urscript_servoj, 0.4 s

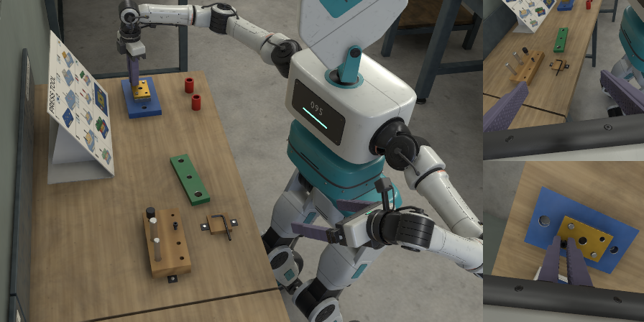R joints 56 86 -48 66 -96 96 162, 359 -677 63, 0 0 -100, 6 100 0, 12. L joints 31 78 3 105 -43 93 -54, 361 278 280, 9 -82 -57, -100 -5 -8, 128. Torso joints 325. Base. Camera 1033 856 1220, -45 -59 -68, -83 56 6
servoj([0.9783, 1.4985, -0.8376, 1.1463, -1.6683, 1.6806, 2.8268]) # right
rq_move(232) # right
servoj([0.5377, 1.3612, 0.0469, 1.8390, -0.7502, 1.6287, -0.9349]) # left
rq_move(0) # left
set_torso([0.325])
set_base([0.000, 0.000, 0.0000])

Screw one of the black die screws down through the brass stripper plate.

rq_move(202) # right
set_base([0.000, 0.000, 0.0003])
